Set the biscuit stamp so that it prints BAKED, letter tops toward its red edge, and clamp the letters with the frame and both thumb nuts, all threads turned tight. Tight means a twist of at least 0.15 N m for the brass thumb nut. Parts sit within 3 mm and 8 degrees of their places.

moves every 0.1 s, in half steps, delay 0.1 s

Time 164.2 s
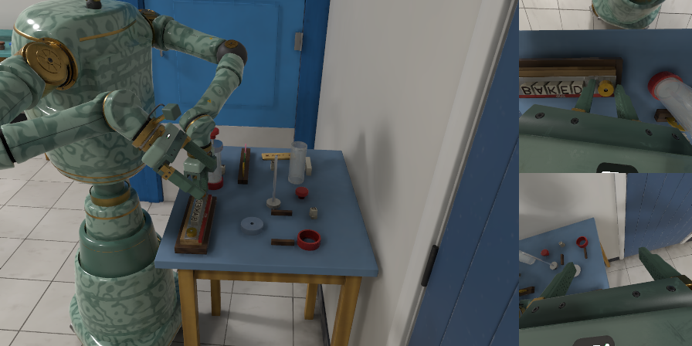C531 R474620434577564494492500400110e368592405 L461672500500600501504499600034e479589564

L500498500498430500500
L500500500500472500500
hold
hold
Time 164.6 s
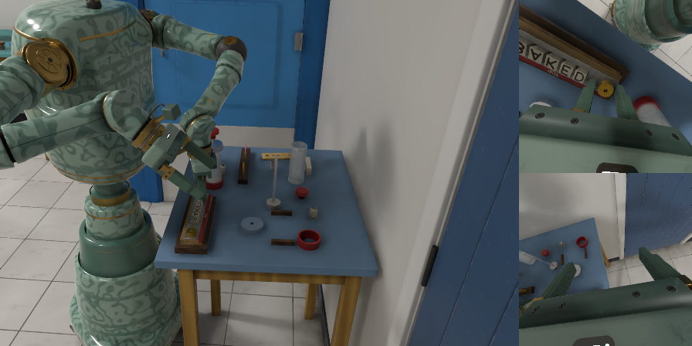C531 R474620434577564494492500400110e368592405 L461672500500600500472500596034e479588563

L500498502500502500466
hold
hold
hold
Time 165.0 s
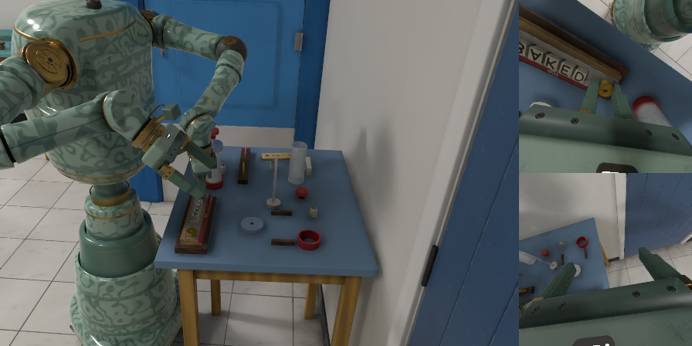C531 R474620434577564494492500400110e368592405 L461672500500600500473500596023e479587563

L500498500500508500500
L500498500500546500500
L498500500500588500500
L498500500500612500500
